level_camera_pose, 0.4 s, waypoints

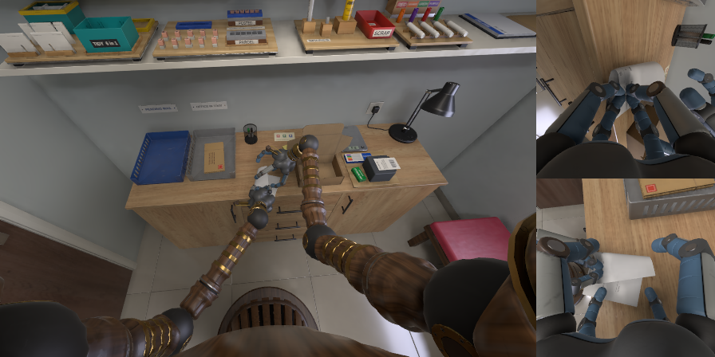R -11 854 632, -65 76 3, 57 46 68, 126, tips 0 -72 179, 72 0 179, 0 73 179, -72 0 179. L -29 913 556, 3 59 80, -71 -55 44, 5, tips 0 13 178, 12 -1 179, 1 -12 178, -12 1 178. Base. Head -5 55. Camera 1755, 0 82 57, 100 0 0
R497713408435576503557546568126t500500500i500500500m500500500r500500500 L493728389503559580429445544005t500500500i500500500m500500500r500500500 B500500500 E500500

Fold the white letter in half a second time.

R499712408436577507561545565125m500499500 L489729393495559580424445535000t500498499i496500498m500503498r503499498
